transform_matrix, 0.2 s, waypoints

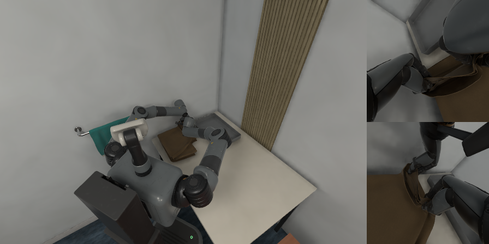R 663 125 89, -2 15 -99, 99 14 0, 1, tips 18 34 124, 24 52 125, 6 51 126, -13 48 121. L 731 223 86, -25 34 -91, -88 30 35, 0, tips 13 -36 123, 24 -48 124, 6 -49 125, -13 -47 121. Base. Camera -212 -367 1034, 65 40 -64, 47 -88 -8
right matrix: -0.141 0.990 -0.022 0.663 0.978 0.142 0.152 0.125 0.154 0.000 -0.988 0.089; gripper: 0.001; thumb: 0.018 0.034 0.124; index: 0.024 0.052 0.125; middle: 0.006 0.051 0.126; ring: -0.013 0.048 0.121
left matrix: -0.397 -0.884 -0.247 0.731 -0.890 0.305 0.338 0.223 -0.224 0.354 -0.908 0.086; gripper: 0.000; thumb: 0.013 -0.036 0.123; index: 0.024 -0.048 0.124; middle: 0.006 -0.049 0.125; ring: -0.013 -0.047 0.121
base: 0.000 0.000 0.000

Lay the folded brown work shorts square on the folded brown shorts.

right matrix: -0.139 0.990 -0.031 0.667 0.979 0.142 0.147 0.121 0.150 -0.010 -0.989 0.077; gripper: 0.000; thumb: 0.022 0.073 0.105; index: 0.022 0.027 0.113; middle: 0.006 0.037 0.118
left matrix: -0.394 -0.885 -0.247 0.735 -0.889 0.300 0.346 0.222 -0.232 0.356 -0.905 0.075; thumb: 0.022 -0.073 0.104; index: 0.022 -0.026 0.112; middle: 0.006 -0.038 0.118; ring: -0.012 -0.047 0.121
